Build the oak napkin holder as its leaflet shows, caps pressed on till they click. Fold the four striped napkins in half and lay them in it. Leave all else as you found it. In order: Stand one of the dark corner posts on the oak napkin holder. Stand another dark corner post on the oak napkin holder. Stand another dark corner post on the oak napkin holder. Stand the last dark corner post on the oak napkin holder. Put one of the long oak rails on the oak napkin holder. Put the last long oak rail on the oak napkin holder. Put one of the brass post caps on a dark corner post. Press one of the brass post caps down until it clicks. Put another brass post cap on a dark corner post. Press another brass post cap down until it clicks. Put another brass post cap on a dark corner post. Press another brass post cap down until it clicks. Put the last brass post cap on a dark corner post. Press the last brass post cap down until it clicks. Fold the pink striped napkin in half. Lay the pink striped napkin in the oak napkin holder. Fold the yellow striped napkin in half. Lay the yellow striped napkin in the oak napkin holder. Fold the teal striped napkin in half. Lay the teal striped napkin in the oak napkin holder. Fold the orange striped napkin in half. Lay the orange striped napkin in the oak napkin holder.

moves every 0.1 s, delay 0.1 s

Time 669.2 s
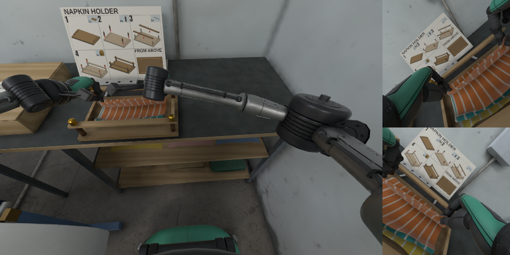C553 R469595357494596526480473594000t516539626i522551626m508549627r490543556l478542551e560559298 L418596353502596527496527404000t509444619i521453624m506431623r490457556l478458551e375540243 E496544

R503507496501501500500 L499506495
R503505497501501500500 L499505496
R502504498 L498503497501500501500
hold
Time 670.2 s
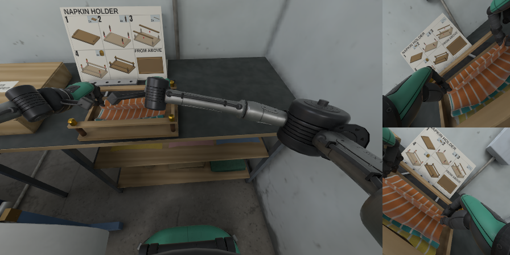C553 R469598354494596528481471594000t516539626i522551626m508549627r490543556l478542551e561561297 L418599350501595530496530405000t509444619i521453624m506431623r490457556l478458551e374541241 E496544

R502502499498500499500 L498500497
R502502498498500499500 L498501497498499501500
R503502497497501499500 L498501496497499501500
R503502496497501499500 L499501495497500501500
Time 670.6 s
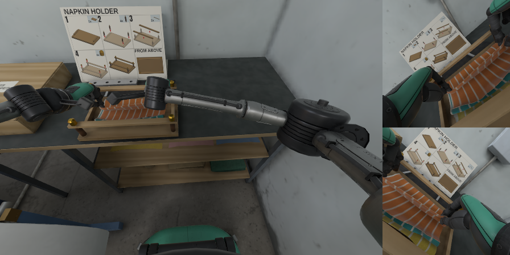C553 R469598354494596526480474594000t516539626i522551626m508549627r490543556l478542551e561561297 L418599349502596527496527404000t509444619i521453624m506431623r490457556l478458551e374541241 E496544

R502502497497500499500 L499501495497500501500
R502502497497500499500 L498501495497500500500
R503502497497500499500 L498501496497500500500
R503502497 L498501496497500500500
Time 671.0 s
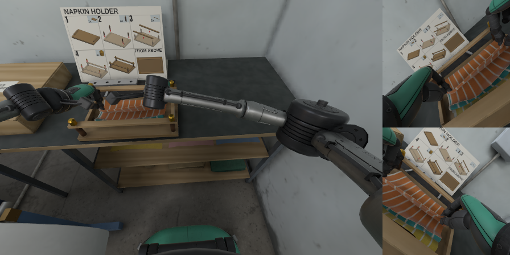C553 R469599352495597522480477595000t516539626i522551626m508549627r490543556l478542551e560561297 L418600348501597524496524403000t509444619i521453624m506431623r490457556l478458551e374540241 E496544

R503501497498500499500 L499500497498500501500
R502501498 L498500497
L498500498499500501500
R502501500
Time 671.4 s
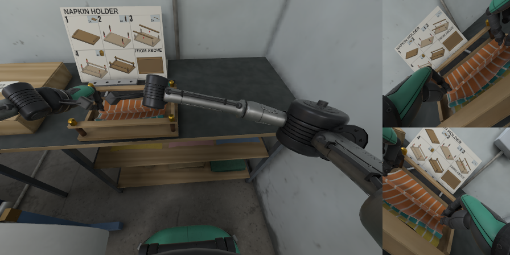C553 R469599350496598519480481596000t516539626i522551626m508549627r490543556l478542551e560561297 L418600346501598520496520402000t509444619i521453624m506431623r490457556l478458551e374540240 E496544

hold
hold
hold
L498500499501500500500
R502500500502500500500 L498500499503500500500
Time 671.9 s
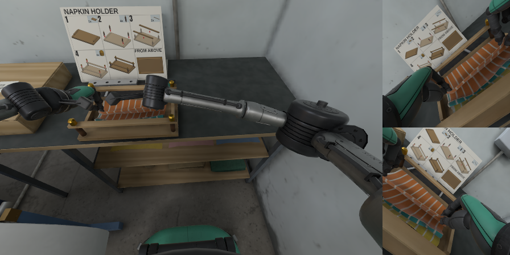C553 R469600350496598519480481596000t516539626i522551626m508549627r490543556l478542551e560562297 L418600346501598520496520402000t509444619i521453624m506431623r490457556l478458551e374540241 E496544

R502500500505500501500 L497500499504499500500
R502501499507501501500 L498499499506499500500
R503501499509501501500 L498500499508500500500
R503501498510500502500e507502498 L498501498509500500500
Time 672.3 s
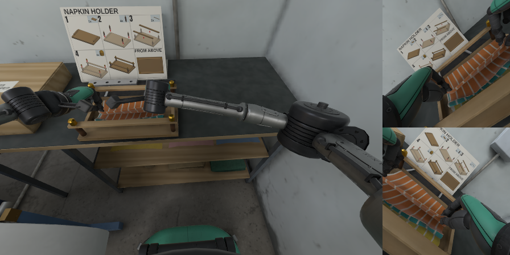C553 R469600350495597524480475595000t516539626i522551626m508549627r490543556l478542551e561562296 L418600346501597525497525403000t509444619i521453624m506431623r490457556l478458551e374540239 E496544

R502501498510500502500 L497501498510500500500
R502501499511500502500 L498500498510500500500
R503502498511500502500 L498500498510500500500
R503501499510500502500 L498500499510499500500
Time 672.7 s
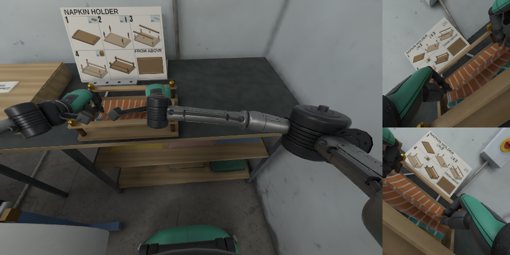C553 R469600350492592538481461590000t516539626i522551626m508549627r490543556l478542551e563564295 L418601346502593538496538407000t509444619i521453624m506431623r490457556l478458551e373541236 E496544

R502501499509500501500 L498501499509500500500
R502501500508501501500 L499501499507500500500
R502501500506501501500 L498500499505500500500
R502501500505500501500 L498500499504500500500
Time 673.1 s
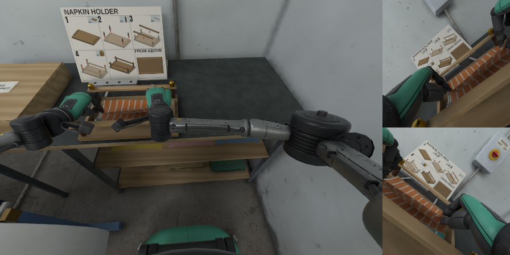C553 R469600350490586549483450585000t516539626i522551626m508549626r490543556l478542551e564566294 L418601345502588548497548413000t509444619i521454624m506431623r490457556l478458551e373541234 E496544

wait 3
L498499500
Lt507491497i499509496m500503500
R502500500t500519492i499491496m498494495r500499502l500499501 L498498501t507499500i501504498r500501502l500500501
Rt499502497i502505499m499506498r500499504l501499503 L498498501t506515504i502491501m500504501r500501504l501502505
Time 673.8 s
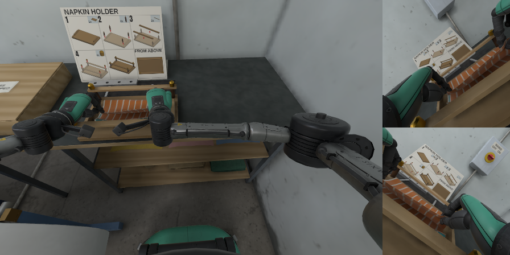C553 R469600350488584553483446582000t516539626i522551626m508549626r490543556l478542551e565567293 L418601345503586551497551414000t509444619i521454624m506431623r490457556l478458551e373542233 E496544

R502499500t499491498i502512500m500515499r500498508l501497506 L498497501t505525504i502485502m500504501r501503507
Rt498488499i501515500m498517500l501498507 L499497501t505527504i501484501m500504501r500502508l501502506
R501499500t498487500m498513501 L500497501t506524503i501482500l500501504
R500499500t499494500i500505500m499505500r500500502 L500498501t502509501i500492500l500501503
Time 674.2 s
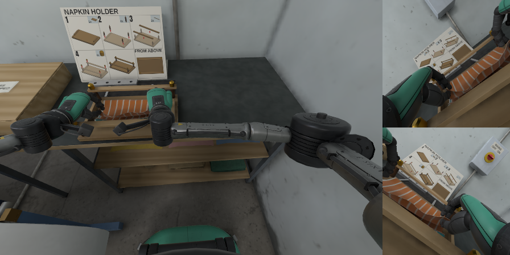C553 R470600350489584553483446582012t516534624i524561625m507561625r490541563l479539557e565567293 L417600346502586551497551414010t514464623i523442625m506435625r490460563l479460556e373541233 E496544

Rt500499500r500500502l500500501 L500498501t500501500i500497500l500500502
R500499500 L500498501t499497500i500502501r500500501
R500499500m500499500
hold
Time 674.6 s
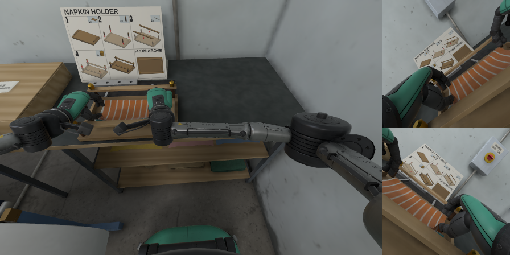C553 R470600350489584553483446582023t515528624i524566625m506566625r490540566l478539559e565567293 L417599346502586551497551414022t516472624i523435625m506436625r490460566l478461560e373541233 E496544

hold
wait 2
R500499500499500500500 L500499500
R500498500 L500498500
R500496500498500499500 L500496500498500500500
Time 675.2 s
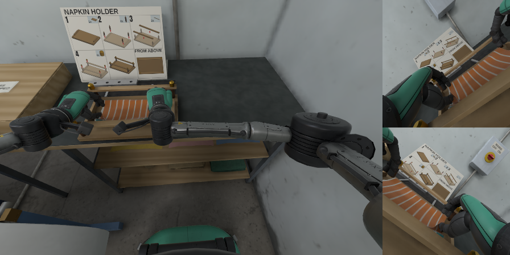C553 R470599350489584552483446583022t515528624i524566625m506565625r490540566l478539559e565567294 L417599346502586551497551414020t515471624i524436626m506436625r490460566l478461560e373541233 E496544

R500495499497500499500 L501495499497500500500
R500494499496500499500 L500494500497500500500
R500494499496500499500e500493504 L500494500497500501500
R500494500495500499500 L500494500496500501500
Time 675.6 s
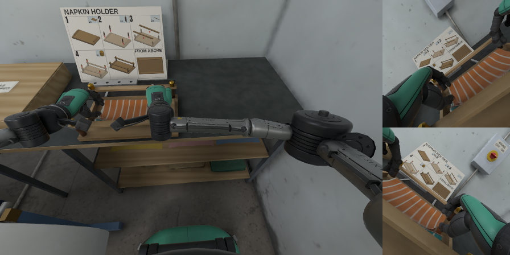C553 R470598349490587549482450585022t515528624i524566625m506565625r490540566l478539559e565566294 L417597346502588548497548412020t515471624i524436626m506436625r490460566l478461560e373540233 E496544

R500494500495500499500 L500493500496500500500
R500491500496500499500 L500491500496500500500
R500489499496500500500 L500489499497500500500
R500488499496500499500 L500488499497500500500
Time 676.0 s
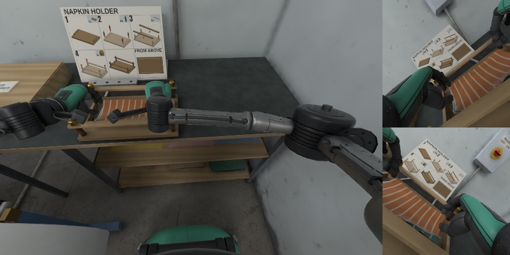C553 R470595349491590543482456588022t515528624i524566625m506565625r490540566l478539559e565563295 L417594346502590543496543410020t515471624i524436626m506436625r490460566l478461560e372539233 E496544

R500488500496500499500 L500488499497500500500
R500489500496500499500 L501490500497500500500
R500491500 L501491500497500500500
R500493500498500500500 L500493500
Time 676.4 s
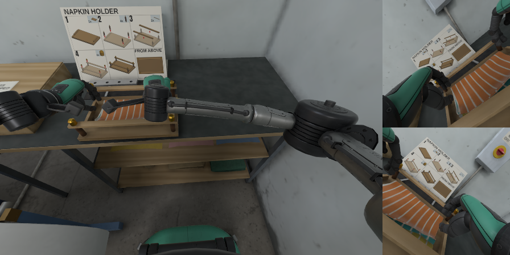C553 R470590349492592538481461590022t515528624i524566625m506565625r490540566l478539559e564561296 L418590346502592539496539408020t515471624i524436626m506436625r490460566l478461560e372538233 E496544

R500496500 L500495499
R500497500
hold
hold
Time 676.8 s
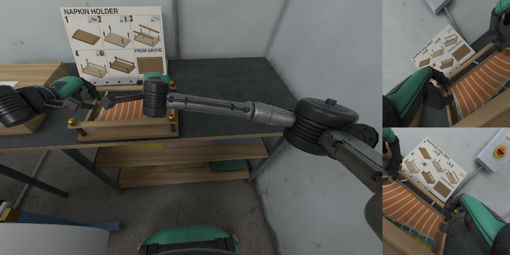C553 R470589349492593537481462591022t515528624i524566625m506565625r490540566l478539559e564560297 L418588345502592538497538408020t515471624i524436626m506436625r490460566l478461560e372537233 E496544

hold
R501497500t500494500i500505500m500506500 L499496500t500505500i500494500m500494500
R501493499501501500500t500489500i500511500m500511500 L499492499t500511500i500489500m500488500
R502488499t500484500i500516500m500516500 L499487499501500500500t500516500i500484500m500484500
R502485498502501500500t500482500i500518500m500518500e501492503 L499484498t500518500i500482500m500482500
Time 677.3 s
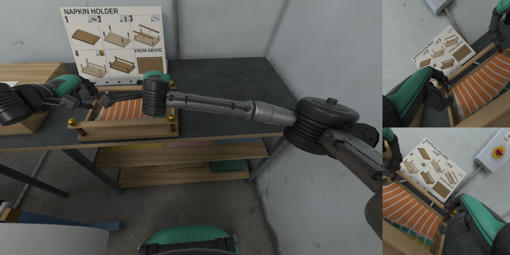C553 R470587349492592537482462591036t515521625i524573626m506573625r490540566l478539559e564560297 L417587345502592538497538408034t515478624i524428626m506428625r490460566l478461560e372537232 E496544

R504481498503502500500t500482500i500518500m500518500 L498479497502500500500t500519500i500482500m500482500
R505479498504502501500t500481500i500518500m500518500 L498475495t500519500i500482499m500482500
R509478496504502501500t500482499i500517499m500518500 L497472492502500500500t500518499i500484499m500482500
R514478495504502501500t500486498i500513498m500514500 L497469489503500500500t500515498m500485500
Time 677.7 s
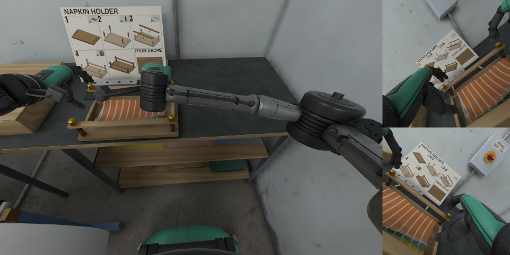C553 R472579348492591542484458589082t515498625i524596626m506595625r490540566l478539559e565557298 L416578344502591540497540409080t515501625i524406626m506406625r490460566l478461560e372535230 E496544

R520480493504502500500 L496468486i500494500
R524483492505502500500e521494498 L497468484502500500500t500504499i500495499
R528486491505503500500e524494496 L497469483502500500500
R528486491504503500500e524495495 L496469483503500500500e501495478
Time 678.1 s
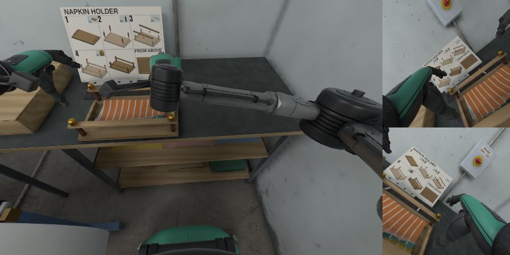C553 R480571345493588548487452587096t515488623i524606624m506606625r490540566l478539559e571555298 L415565338502590544497544410096t515512623i524396625m507394625r490460566l478461560e371531222 E496544

R528486491504502500500e524496494 L496473485
R528487491504502500500e524496493 L497477488502500500500
R528487491504502501500e524496492 L499484491
R528486491504503501500e524495491 L499487494
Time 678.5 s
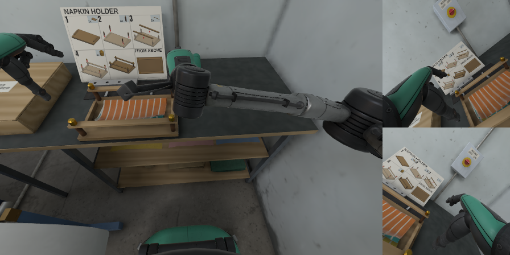C553 R492566342494584553490446584096t515488623i524606624m506606625r490540566l478539559e581553295 L414554332502588547497547412096t515512623i524397625m507394625r490460566l478461560e372529214 E496544

R528486491504503500500e523495490 L499494496
R527486491504502500500e523494489
R523489492504502500500e521495490
R520490494503502500500
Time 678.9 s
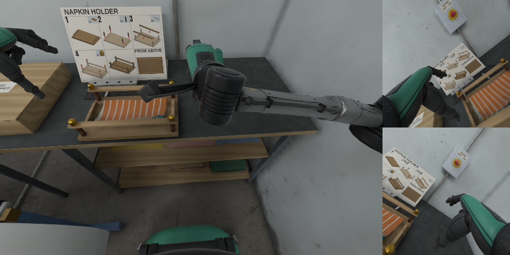C553 R504560338495581558493441581096t515488623i524606624m506606625r490540566l478539559e591551291 L413552331502588547497547412096t515512623i524397625m507394625r490460566l478461560e372529212 E496544

R515492496502501500500
R511495496502501500500
hold
R502499499
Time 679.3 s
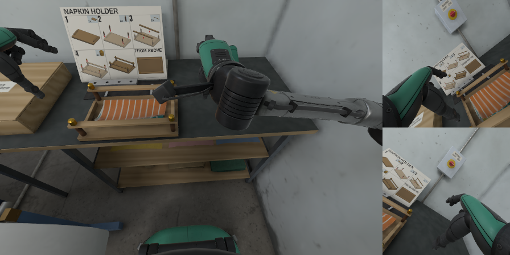C553 R509557336496579561495438579096t515488623i524606624m506606625r490540566l478539559e597550287 L413552331502588547497547412096t515512623i524397625m507394625r490460566l478461560e372529212 E496544

hold
hold
L501499500
hold
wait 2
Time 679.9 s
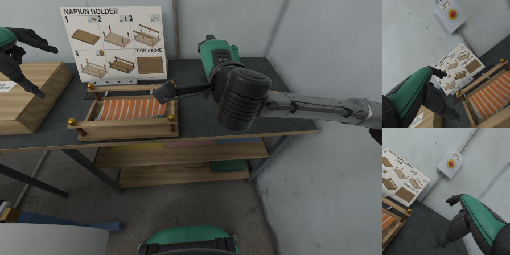C553 R509557336496579561495439579096t515488623i524606624m506606625r490540566l478539559e597550287 L413552331502588547497547412096t515512623i524397625m507394625r490460566l478461560e372529212 E496544

hold
hold
hold
hold
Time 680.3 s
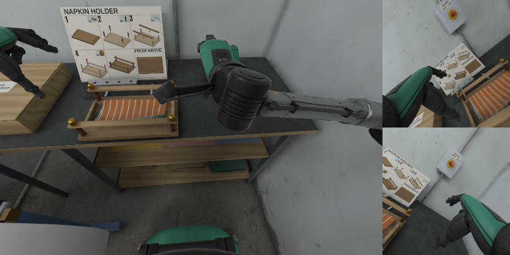C553 R509557336496579561495439579096t515488623i524606624m506606625r490540566l478539559e597550287 L414551331502588547497547412096t515512623i524397625m507394625r490460566l478461560e372529212 E496544

hold
hold
